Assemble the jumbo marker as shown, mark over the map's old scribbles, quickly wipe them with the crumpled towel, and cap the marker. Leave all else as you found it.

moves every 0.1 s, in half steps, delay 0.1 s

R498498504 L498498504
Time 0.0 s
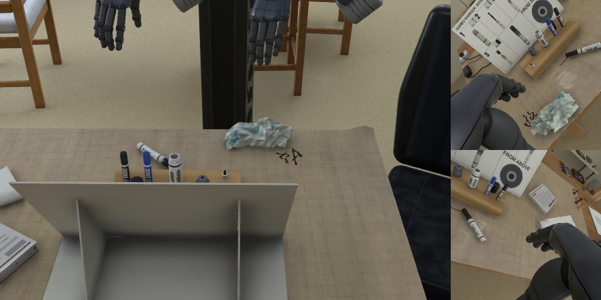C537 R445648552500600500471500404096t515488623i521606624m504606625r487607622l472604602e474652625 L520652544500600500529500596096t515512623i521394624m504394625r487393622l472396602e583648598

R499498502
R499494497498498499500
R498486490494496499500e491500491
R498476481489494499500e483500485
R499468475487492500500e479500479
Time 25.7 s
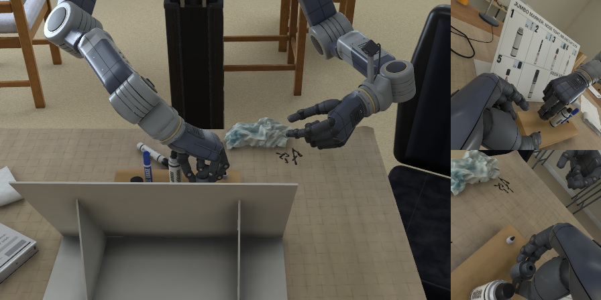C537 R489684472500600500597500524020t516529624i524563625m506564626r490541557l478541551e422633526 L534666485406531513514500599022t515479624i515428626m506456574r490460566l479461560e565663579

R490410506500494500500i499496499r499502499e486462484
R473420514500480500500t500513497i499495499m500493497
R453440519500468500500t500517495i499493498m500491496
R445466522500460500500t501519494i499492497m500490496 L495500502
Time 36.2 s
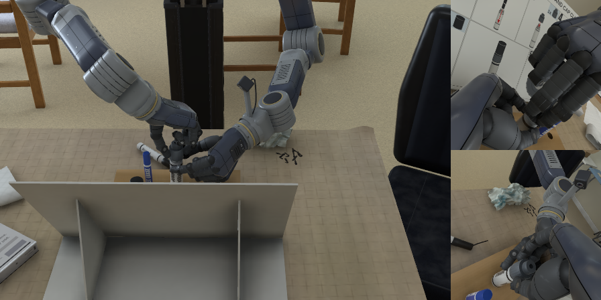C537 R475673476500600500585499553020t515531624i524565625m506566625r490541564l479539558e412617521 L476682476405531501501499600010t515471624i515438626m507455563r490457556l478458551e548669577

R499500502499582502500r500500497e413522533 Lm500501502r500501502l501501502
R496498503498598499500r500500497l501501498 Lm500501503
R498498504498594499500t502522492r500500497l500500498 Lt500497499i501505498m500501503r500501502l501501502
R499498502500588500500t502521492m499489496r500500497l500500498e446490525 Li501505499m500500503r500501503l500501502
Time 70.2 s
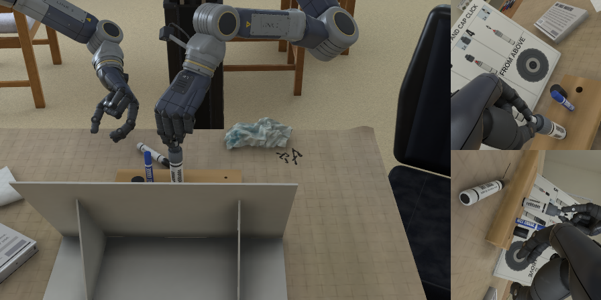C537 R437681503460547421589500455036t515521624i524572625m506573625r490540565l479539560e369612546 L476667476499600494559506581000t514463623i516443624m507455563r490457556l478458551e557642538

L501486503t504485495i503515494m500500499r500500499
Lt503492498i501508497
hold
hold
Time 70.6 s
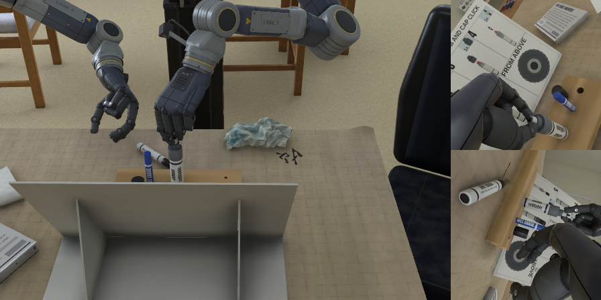C537 R437681503460547421589500455036t515521624i524572625m506573625r490540565l479539560e368612546 L476666476499600494559505581001t516464624i516442624m507455562r490457556l478458550e557641537

L501498503t501491497
Lt501489496i502510496
L501502503t501487496i502512496
L501504503t501490497i502510497
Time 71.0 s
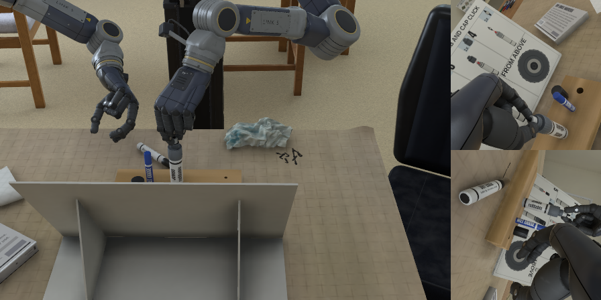C537 R437681503460547421589500455036t515521624i524572625m506573625r490540565l479539560e368612546 L476666476499600494559505581001t516464624i516442624m507455562r490457555l478458550e557641537

L501506503t500497499i500503499
L501504503t500501500i500499500
L501498503t500502500
L502488501t501500500
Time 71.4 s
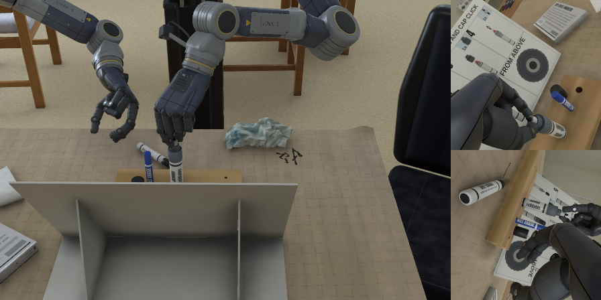C537 R437681503460547421589500455036t515521624i524572625m506573625r490540565l479539560e368612546 L476667477499600494559505581002t516465624i516441625m507455562r490457555l478458550e557641537

L501470503t501501500i500499500
L501456503t500507500i499494500m500500501r500501501l500500501
L501456503t499508500i499493500m500501505r500502504l501502504
L501466503i499494500m499501508l501502506
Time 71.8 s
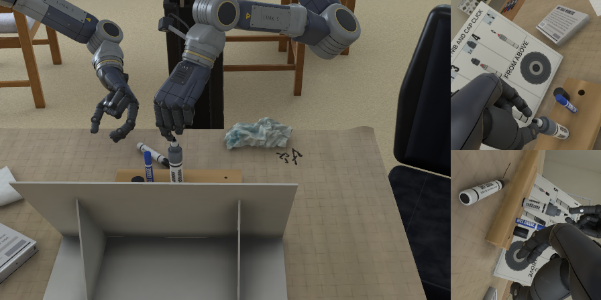C537 R437681503460547421589500455036t515521624i524572625m506573625r490540565l479539560e368612546 L476662477499600494559505581006t517467624i516439625m507455562r490457556l478458551e557639536

L501482503t499503500m499501505r500501507l501501503
Li500498500m500502505r500501505l501502503
Lm500501504r500500504l501501503
Lt500501500r500500502
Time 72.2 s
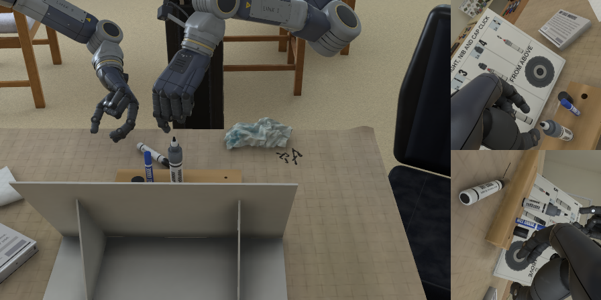C537 R437681503460547421589500455036t515521624i524572625m506573625r490540565l479539560e368612546 L476657477499600494559505581014t515474624i515432625m506457570r490460563l479461556e557637534

Lm500499503r500500502
Lt500505502i500495502m500499506l500500501
Lt499516503i502483503m499496522
Lt500527501i505472501m497475543
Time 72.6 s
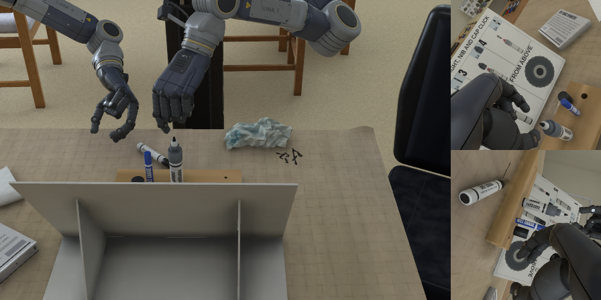C537 R437681503460547421589500455036t515521624i524572625m506573625r490540565l479539560e368612546 L476657477499600494559505581017t515475624i515430626m506457575r490460565l479461558e557637534

Lt500530498i505474498m497447544l500500501
Lt501523496i506480496m501447527
Lt500512497i504490497m503463508
Li503495499m503483500
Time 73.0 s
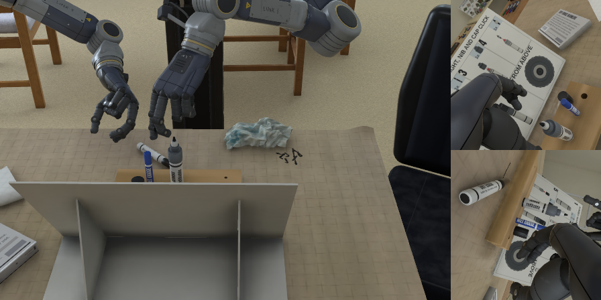C537 R437681503460547421589500455036t515521624i524572625m506573625r490540566l479539560e368612546 L476657477499600494559505581088t515508624i521399625m504411625r490460566l479461559e557637534

hold
Lt500494501i500504501m500502499
L510500512500498500500t500491502i500507502m500503500
L522502524500494500500t500495501i500504501m500502500
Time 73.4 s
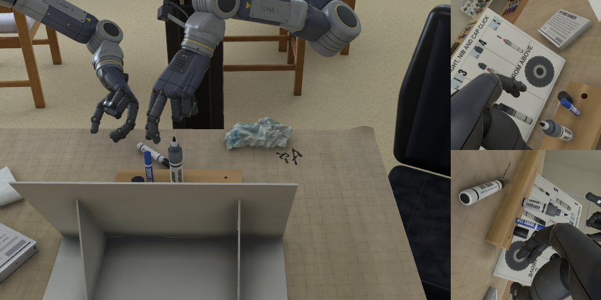C537 R437681503460547421589500455036t515521624i524572625m506573625r490540565l479539560e368612546 L476657477499600494559505581096t515508624i523397625m506397625r490460566l479461560e557637535

R504498502e498506504 L540506546502486501500i500503500m500503500e530520530
R508498502499498502500e496510509 L555510565502480501500m500503500e541528544
R521496499500494500500e499518511 L565512576502478501500
R533492496500492500500e504516500 L569512581504478500500
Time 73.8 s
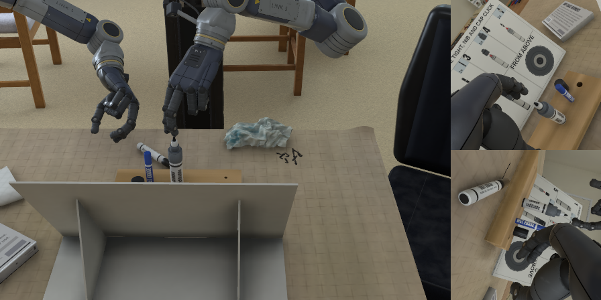C537 R437681502460547421589501455036t515521624i524572625m506573625r490540565l479539560e368614547 L484659485499600495551505586090t515505624i523401625m506400625r490460566l479461560e563641541

R546490492498488499500e515508483 L571512582504476500500
R559490489498484499500 L573514583504476500500
R563488486500484500500 L573514583504476500500
R564488487500484500500 L573514583504476497500
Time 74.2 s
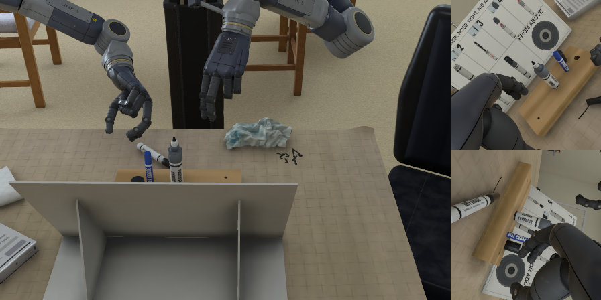C537 R447679500467547418593500463036t515521624i524572625m506573625r490540565l479539560e371616544 L499661503499600496535504594090t515506624i523401625m506400625r490460566l479461560e570651558

R562488488500482500500 L569516581504476497500e519526603
R561488490500482500500 L567518577504476500500e522516609
R562488488498482499500 L553526564504482500500e522504604
R563488486498484499500 L536538544503488499500e525490590
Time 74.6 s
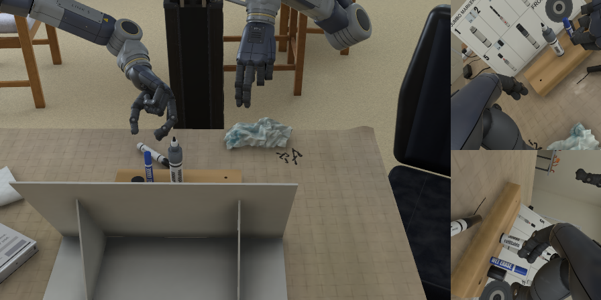C537 R461677497478547414597501475036t515521624i524572625m506573625r490540565l479539560e378616537 L514665520499600498517502598090t515506624i523401625m506400625r490460566l479461560e574657582

R558490486500484500500 L519550525e525480568
R552494485500486500500 L508554511503498499500e523478545
R537498480501490498500 L500546504e519480520
R519504476501494498500 L498532504e519482507
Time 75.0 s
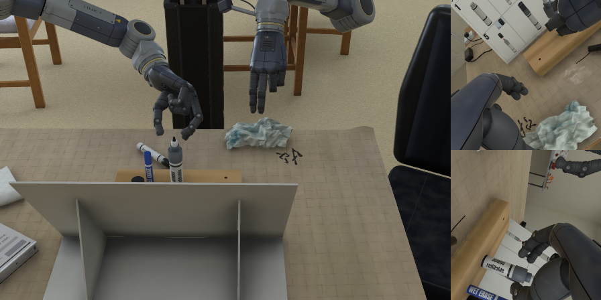C537 R475675494488546412599501487036t515521624i524572625m506573625r490540565l479539560e385615531 L519675526500600500512500599090t515506624i523401625m506400625r490460566l479461560e580654597

R504510473500496500500 L501516503e513488500
R499512475
R496510480
R497508487
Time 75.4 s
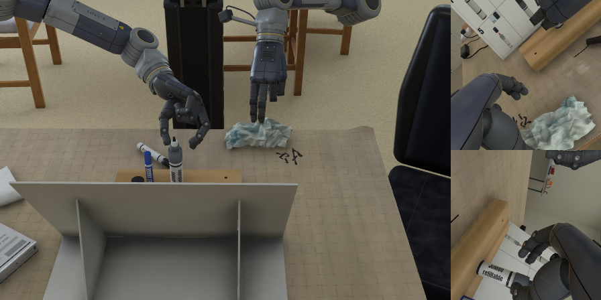C537 R477677488491547412599501490036t515521624i524572625m506573625r490540565l479539560e387614530 L519679526500600500512500599090t515506624i523401625m506400625r490460566l479461560e583651598

hold
hold
hold
hold
hold
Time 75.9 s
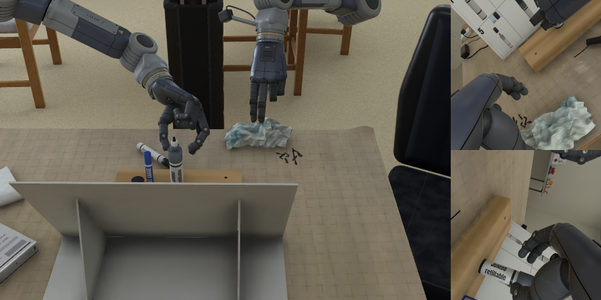C537 R477678486491547412599500490036t515521624i524572625m506573625r490540565l479539560e387615530 L519679526500600500512500599090t515506624i523401625m506400625r490460566l479461560e583651598

L497500501
R496498503
hold
R499500502 L498498504
hold
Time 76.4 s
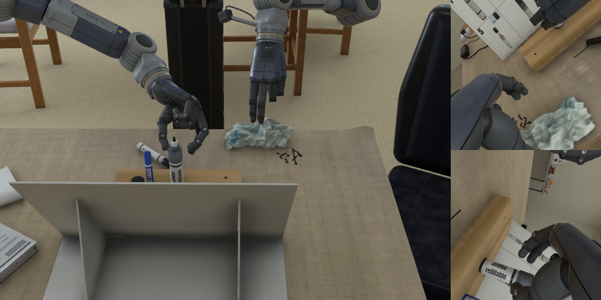C537 R477678486491547412599500490036t515521624i524572625m506573625r490540565l479539560e387615530 L519679526500600500512500599090t515506624i523401625m506400625r490460566l479461560e582651598

Lt500497500i500503500m500503500
R500500500 L499506502t500496501i500502501m500502501
R499500497 L496514503t500485501i500507501m500507500r500500498l500499498e512488495
R497504492 L496528505t500498500i500501500m500501500r499500500l501500500e521478488
R495506487 L496540505t500488501i500506501m500506500r500500499l500500499e525476486
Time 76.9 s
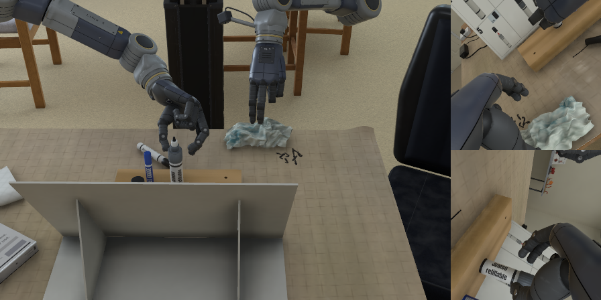C537 R477678486491547412599500490036t515521624i524572625m506573625r490540566l479539560e387615530 L518681526499600500512500599081t515500625i523404626m506404626r490460565l479461559e583650598

R497508483 L494544504t500505499i500499499m499500500r500500501l500500501e522478482
R498508481 L493542505t500503499m500502500r500500501e512486488
R497508483 L496536505t500502499i500500499m500505500
R496508485e503502499 L498530504i500504500m500505500
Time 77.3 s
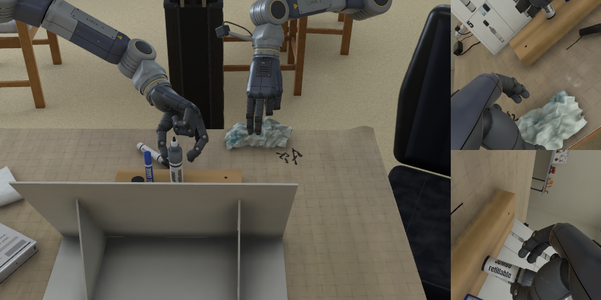C537 R476680481491547412599500490036t515521624i524572625m506573625r490540566l479539560e387615530 L517691527500600500512500599076t515498625i523407625m506407625r490460566l478461559e588646595

R496508485e504500497 L498522504t500496500i500505500m500505500
R496508485t500501500i500498500m500499500e503502499 L499514502t500496500i500505500m500505500
R499506488t500510500i500489500m500490500e502504501 L499508502t500496500i500505500m500505500e503496495
R498502495t500505500i499498500m500498500e502502501 Lt500496500i500505500m500505500e506492487
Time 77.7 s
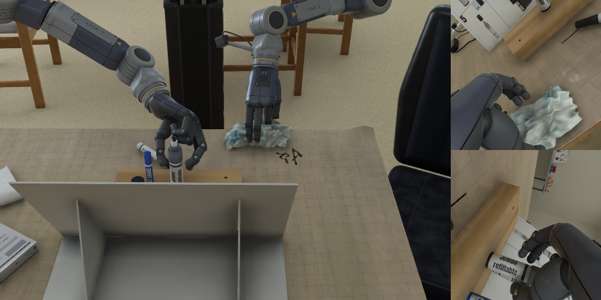C537 R476682478491547412599500490036t515521624i524572625m506573625r490540565l479539560e388616530 L517695527500600500512500599067t515494625i523412625m506413625r490460566l478461559e588646596

R500500500t500499500i499499500 Lt500496500i500505500m500505500e508490484
Rt500502500i500496500m500496500 Lt500496500i500505500m500505500e509490482
Ri500495500m500496500 Lt500496500i500505500m500505500
R499498502i500495500 Lt500496500i500505500m500505500
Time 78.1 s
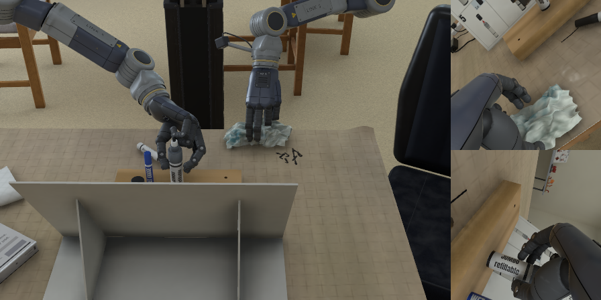C537 R476683477491547412599500490027t515525624i524567625m506569625r490540565l479539560e388616530 L517696527500600500512500599056t515490625i523418625m506420626r490460566l478461559e589644593

Lt500496500i500505500m500505500
Rt501516496i499491497m500493498r500500498l500500498 L499500502t500496500i500505500m500505500
Rt503528490i498485495m500488495r500500497 Lt500496500i500505500m500505500
Rt503532487i497482493m499486494l501500497 Lt500496500i500505500m500505500
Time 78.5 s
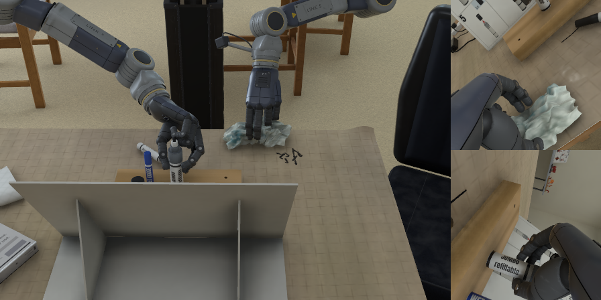C537 R476682477491547412599500490020t515529624i524564626m506564624r490540565l479539559e388616530 L517696527500600500512500599045t515485625i523424625m506426626r490460566l478461559e590644592

Rt503530488i497482494r500500497 Lt500495500i500505500m500505500
Rt502521492i498485495m499492497r500500497l501501497 Lt500495500i500505500m500506500
Rt502517495i498488497m500495499 Lt500495500i500505500m500506500
Rt501515495i498490497m501496499r500501497l500500498 Lt500495500i500505500m500506500
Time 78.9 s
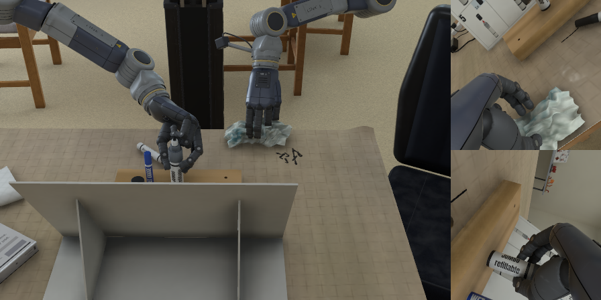C537 R476682477491547412599500490016t515531624i524563625m505561624r490540561l479539556e388616530 L517696527500600500512500599033t515480625i523431625m506433626r490460566l478461559e589644592

Rt501514496i498489497l500500498 Lt500495500i500505500m500506500
Rt501511497i499491497m500497498r500501497l500500498 Lt500494500i500505500m500506500
Rt501509498m500498499l500501498 L499500502t500494500i500505500m500506500
Rt501511497i498490497m500497499r500501498l500501498 Lt500494500i500505500m500506500
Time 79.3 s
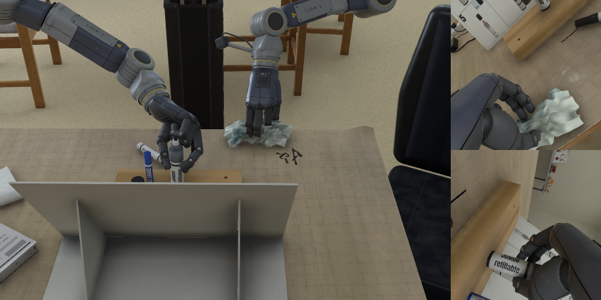C537 R476682477491547412599500490017t515530624i524563626m506561624r490541558l479540553e388616530 L517696527500600500512500599018t515473625i523438626m506441626r490460566l478461559e589644592

R499500502498500499500t501513496 Lt500494500i500506500m500506500
Rt501515496i498489497m500496499r500501499l500501499 Lt500494500i500506500m500506500
Rt501511497i499491497m500498499r500501499l500501499 Lt500494500i500506500m500506500
Rt501510498i499492498 Lt500494499i500506499m500506499
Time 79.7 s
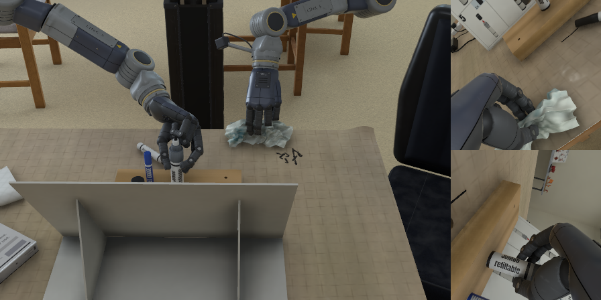C537 R476683477491546412599500490017t515530624i524563626m506561625r490542556l478541551e388617530 L517696527500600500512500599006t515467625i523444626m506448626r490460566l478461559e589644592

Lt500494499i500506499
Rt502512497i498491497m500497499 Lt500494499i500506499
Rt502513496i498490497
R499496502t502509498i499492498m500498500 L499492502t500496499i500503499m500502499
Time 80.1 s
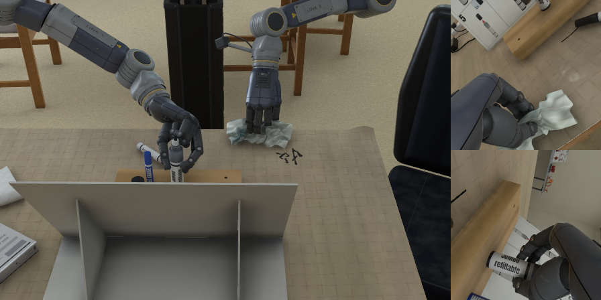C537 R476682477491546412599500490017t515530624i524563626m506562624r490543556l478542551e388617530 L517696527500600500512500599000t515463625i524450626m506451626r490460566l478461559e589644592

R499490502t502508498 L499482502t501484494i497507497m499509495r500500499l501500499
R499480502t501508498m500498499 L499466502t503471487i495513494m498515491r500500497l501500497
R499472502 L499450502t504462481i494516492m497518489
R499466502500500500500t500507498i498493498m499499499e499468493 L508446497498506499500i497517492r500500497l501500497
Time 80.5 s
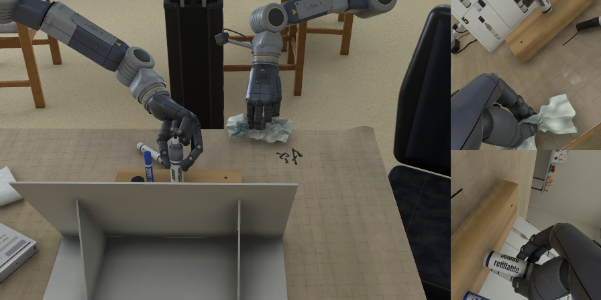C537 R476680477491547412599500490018t516530624i524563626m507562625r490543556l478542551e387614530 L517691527499600500512500599000t514463625i520451625m506453625r490460564l479461558e590643591

R499460502e499464493 L522452486498516499500r500500497l501500498
R499454502t501509497i499492497m500498499e496458494 L544470470499530502500l500500498
R499448502t501511497i499491497m500497499e498454495 L564490456497546505500r500500497l500500498
R501454503501500498500t502514496i499490497m500496498e499462497 L568498453496544505500l500500498
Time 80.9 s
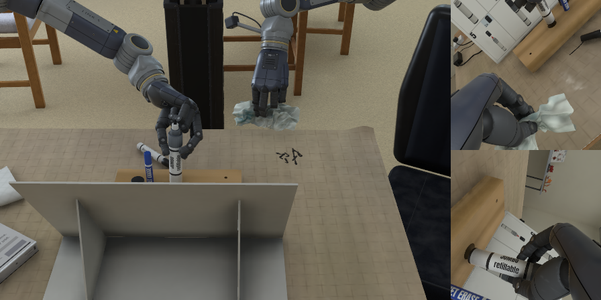C537 R476672477491547412599500490018t515530624i524563626m506562624r490543556l478542551e387607529 L522683524500600500524501597000t515462625i523451625m507453626r490460561l479461555e596634591

R502470505504502495500t502517495i498489497m500495498 L551498465496530505500r500499497l500499498
R501482507505502494500 L535500475496522503500l500499498
R500484509504502493500t502518495i498487496m500495498 L529502481496520503500r500499498
R502484510504502493500t502517495i498488496 L529504481498520504500r500499498l500499499
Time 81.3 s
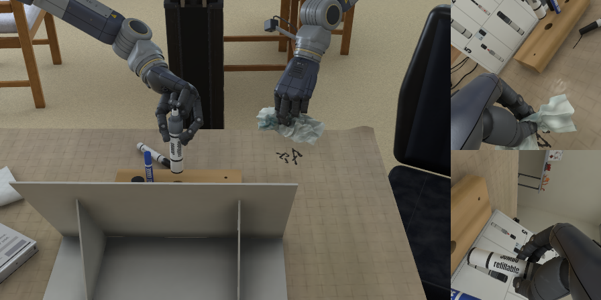C537 R476665477492549413599497489016t515530624i524563626m506561624r490543556l478542551e386601529 L533683515496600498548504588000t515462625i523451625m507453626r490459558l479460552e604609588

R503484508504502493500t502516495 L528504483499520502500l500499499e492398438
R503488508506502492500t502514496i498489497m500496499 L530502479497518501500r499499499l500499499e490424453
R504492511508502488500t502513497m500497499 L526500479497516501500r499498499e494470479
R506494514509502487500t502512497i498490497 L521500484497514501500e504522511
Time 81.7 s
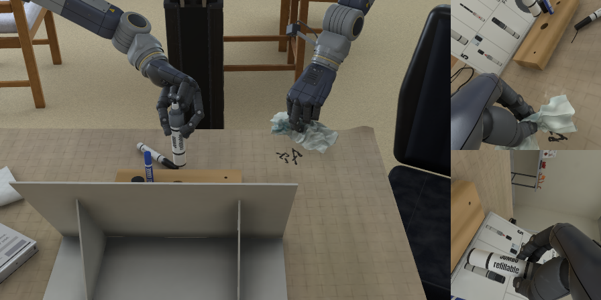C537 R477663479494554416599491487016t515530624i524563626m507561624r490543556l478542551e384601530 L541683510495600497562506579000t515462625i522451625m507453626r490458556l478459551e604589578

R506496514510502485500t502511497i498491497 L517500488499514502500e510562534
R506498514512504486500t502510497i498492497m499498499 L519500489499514502500m497517489e507576539
R506498514511504487500t502509498i499493498m499499500 L520500487499516502500
R507498512509502487500t502508498m500499500 L520500486497516501500
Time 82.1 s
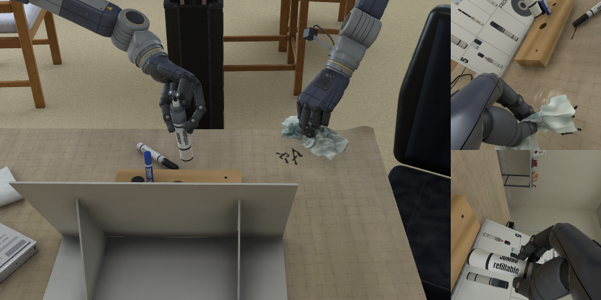C537 R479662481497560420597483484017t515530624i524563626m506561624r490543555l478542551e383603531 L545684507493600497568507573000t515462625i522451625m507453626r490457556l478458551e605599584

R505498512510502485500t502510497i499491497m500498499 L520502486498514499500
R506498514512504484500 L523502485500516500500
R515500529523508467500 L544504468499532502500
R524502545537512447500t502512497e476578540 L572506448496548503500
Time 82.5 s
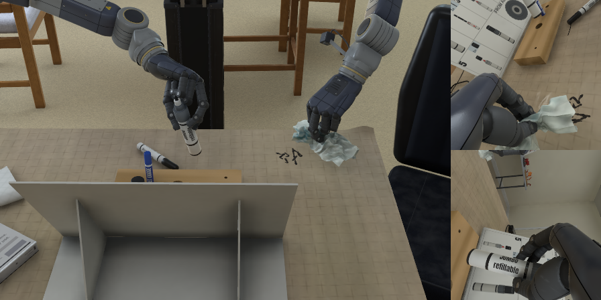C537 R481662484502566425594474480017t515530624i525562626m506561624r490543555l478542551e381607533 L550684503492600497577508564000t515462625i522451625m506453626r490457556l478458551e604608586

R527504549543514439500t503514496i498490497m500497499 L577506442496554505500
R526504546542514441500 L571506446496550505500e471522405
R526506546544514442500 L561506457496542503500e468506406
R529510550548514439500 L546504469496532503500e468502420
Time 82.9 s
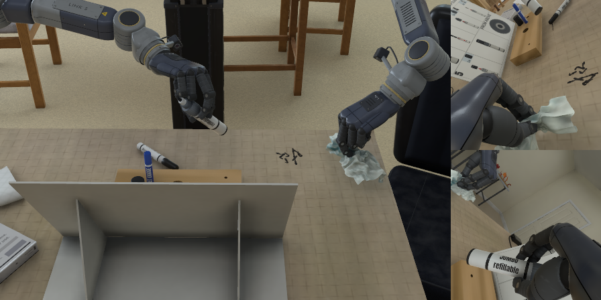C537 R488664495527580447574447459017t515530624i525562626m506561624r490543555l478542551e376627544 L566686491487599497594513532000t515462625i522451625m506453626r490457556l478458551e600618571

R532514544553514437500 L528500483497522501500
R534522535559510440500 L512498493
R537528525561508443500t502512497
R540534518565506445500
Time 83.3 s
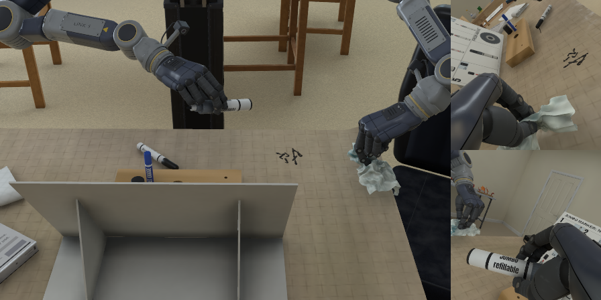C537 R497668505564574479539445426016t515530624i525563626m506561624r490543555l478542551e381650563 L573686486485599498598515515000t515462625i522451625m506453626r490457556l478458551e595618560

R541536516567504446500
R541538516566504448500
R540538518563506449500
R539536517562506450500t503512497m500498499 L498498504
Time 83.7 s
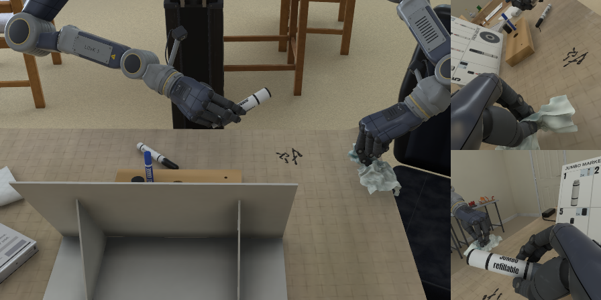C537 R507674509586550505521473406017t515530624i525562626m506561624r490543555l478542551e387656566 L573686486486599498598514515000t515462625i522451625m506453626r490457556l478458551e595618560

R534530517552504457500i498491497
R523522511537504469500
R513514509522502482500t503511497
R505506504510500494500
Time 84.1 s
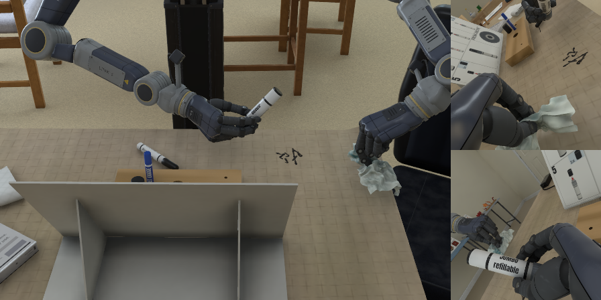C537 R515680512597517515514506401017t515530624i524563626m506561624r490543555l478542551e394661568 L573686486486599498598514515000t515462625i522451625m506453626r490457556l478458551e595618560

hold
R496498503
hold
hold
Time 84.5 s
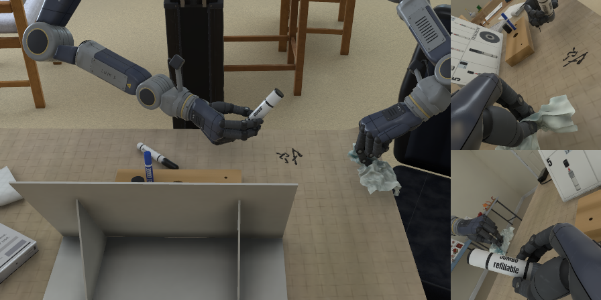C537 R516680513598513516514510402017t516530624i524563626m506561624r490543555l478542551e394661567 L573686486486599498598514515000t515462625i522451625m506453626r490457556l478458551e595618560

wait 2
L496498503
hold
L498498504
hold
R500498500
R517502497
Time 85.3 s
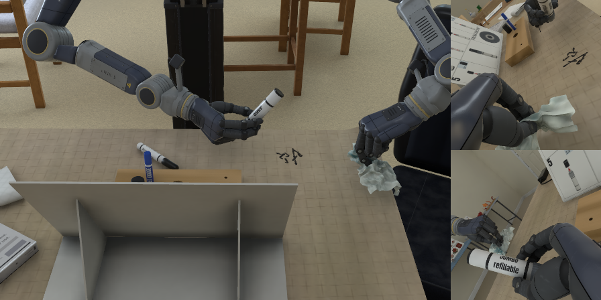C537 R516681513598513516514510402017t516530624i524563626m506561624r490543555l478542551e394661567 L573686487486599498598514515000t515462625i522451625m506453626r490457556l478458551e595618560

R538506490
R565510485499500497500
R582514478
R588516479
